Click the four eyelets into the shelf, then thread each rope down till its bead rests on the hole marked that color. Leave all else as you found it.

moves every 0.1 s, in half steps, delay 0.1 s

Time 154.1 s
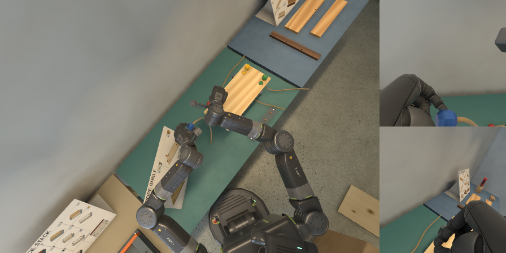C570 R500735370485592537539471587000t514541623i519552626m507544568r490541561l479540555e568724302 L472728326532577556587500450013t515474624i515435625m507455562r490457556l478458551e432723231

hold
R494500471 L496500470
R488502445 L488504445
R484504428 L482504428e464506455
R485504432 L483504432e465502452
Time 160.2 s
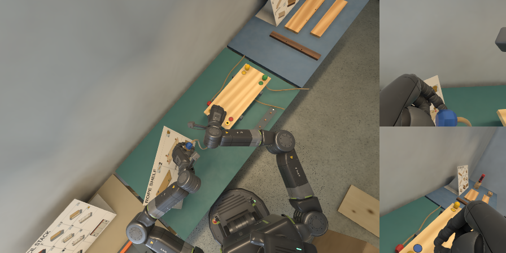C570 R501740349485592537539471587000t514541623i519552626m507544568r490541561l479540555e574727304 L472733305532577556587500450013t515474624i515435625m507455562r490457556l478458551e423726220

R535494511 L535492513
R513494501 L513494503
R499496496 L499496496
hold
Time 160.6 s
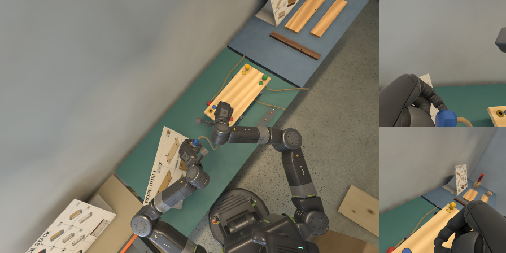C570 R506740351484592537539471587000t514541623i519552626m507544568r490541561l479540555e578728305 L477732307532577556587500450013t515474624i515435625m507455562r490457556l478458551e425725223

hold
hold
hold
R502498500 L504500499
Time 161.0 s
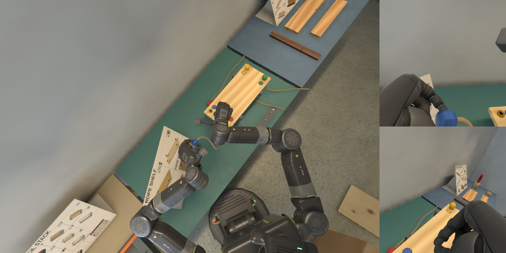C570 R505740351485592537539471587000t514541623i519552626m507544568r490541561l479540555e578728305 L477732307532577556587500450013t515474624i515435625m507455562r490457556l478458551e425725223

R502498500 L502500500
hold
hold
hold
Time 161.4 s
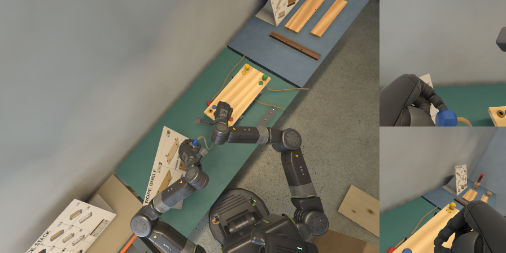C570 R505740351485592537539471587000t514541623i519552626m507544568r490541561l479540555e578728305 L477732307532577556587500450013t515474624i515435625m507455562r490457556l478458551e425725223

Lt501473491i504525491
hold
hold
hold
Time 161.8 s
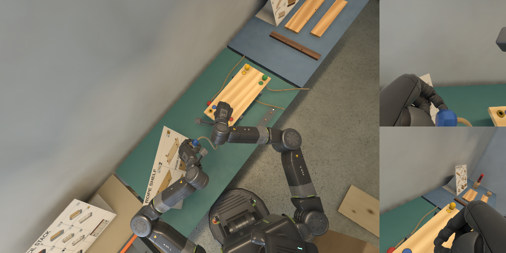C570 R505740351485592537539471587000t514541623i519552626m507544568r490541561l479540555e578728305 L477732307532577556587500450013t514473624i516435626m507455562r490457556l478458551e425725223

hold
Lt505474491
hold
hold
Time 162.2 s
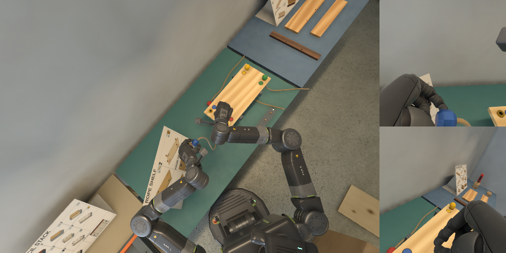C570 R505740351485592537539471587000t514541623i519552626m507544568r490541561l479540555e578728305 L477732307532577556587500450013t514473624i517435626m507455562r490457556l478458551e425725223

hold
hold
hold
hold
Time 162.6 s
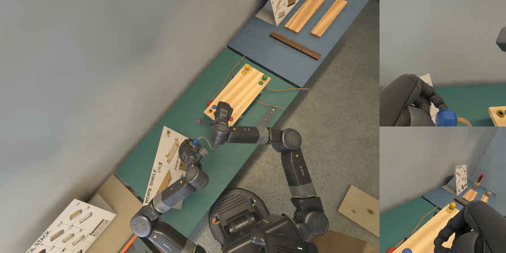C570 R505740351485592537539471587000t514541623i519552626m507544568r490541561l479540555e578728305 L477732307532577556587500450013t515473624i517435626m507455562r490457556l478458551e425725223

hold
Rt501504499
R501500496 L501500496
R498512482 L498512482
R497526466t501503499 L497524466
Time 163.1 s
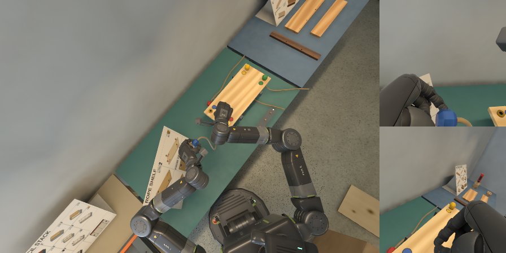C570 R505741350484592537539471587000t514542623i519552626m507544568r490541561l479540555e578728305 L476733306532577556587500450013t515473624i517435626m507455562r490457556l478458551e425725222

R495534456 L495532456
R495532456e496516501 L495530456
R496520472e498508500 L496520472e485504479
Re500502500 Lt505474491e492496490
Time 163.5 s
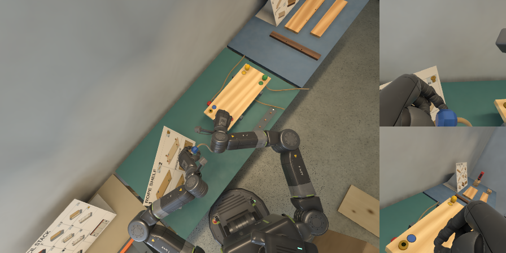C570 R504747343484591537539471587000t514542623i519552626m507544568r490541561l479540555e578732305 L475739299532576556587500450013t515473624i517435626m507455562r490457556l478458551e421729218

hold
hold
hold
hold
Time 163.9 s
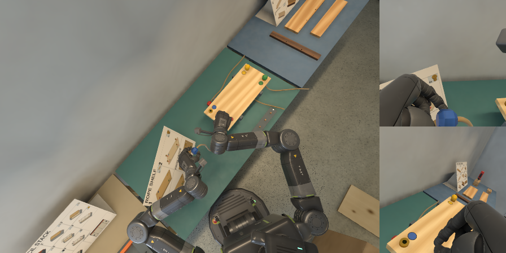C570 R504747343484592537539471587000t514542623i519552626m507544568r490541561l479540555e577732305 L475740299532577556587500450013t516473624i516435626m507455562r490457556l478458551e421728217

hold
hold
hold
hold
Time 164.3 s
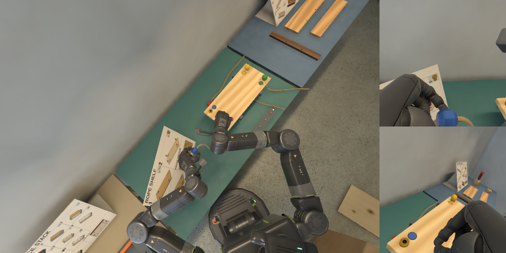C570 R504747343484592537539471587000t514542623i519552626m507544568r490541561l479540555e577732305 L475740299532577556587500450013t517473624i516435626m507455562r490457556l478458551e421728217

R502498498
hold
hold
R503498503 L504498501500494500500
R504498507 L506500507500488500500
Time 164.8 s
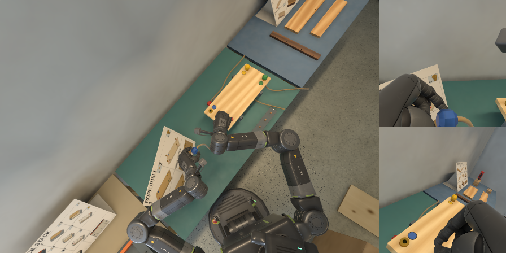C570 R504747343485592537539471587000t514542623i519552626m507544568r490541561l479540555e577732305 L475740299532577556587500451013t517473624i516435626m507455562r490457556l478458551e421728217

R505500513 L507500513500482500500
R506502517 L507500515500478500500
R506502519 L508500517500476502500
R504500518 L508500517500476502500
